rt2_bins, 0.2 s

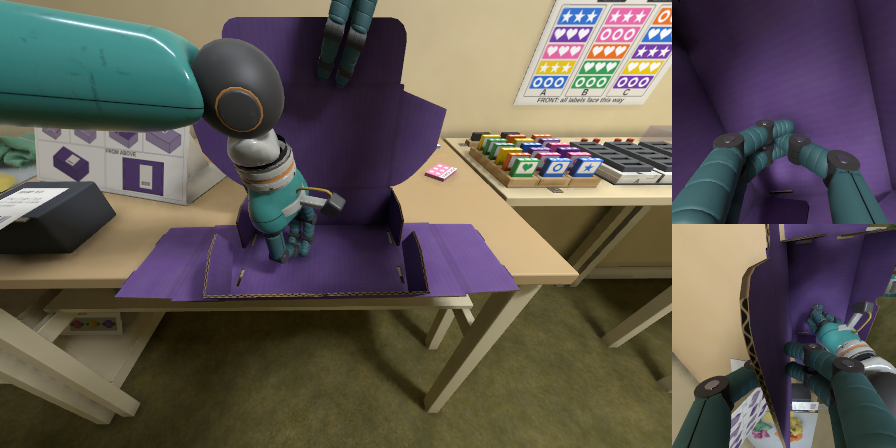R 548 2 1007, 7 31 -95, -100 2 -7, 4, tips 0 -13 144, 12 8 145, -12 8 145. L 473 61 775, 23 -8 -97, -90 37 -24, 0, tips 0 -1 140, 12 2 142, -12 2 142. Base. Head 0 38. Camera 194 0 1042, 79 0 -62, 0 -100 0

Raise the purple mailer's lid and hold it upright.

0 128 129 125 128 128 128 228 128 125 129 128 134 129 128 134 129 128 128 125 128 128 128 255 128 129 129 128 127 129 128 127 129 128 128 128 128 128
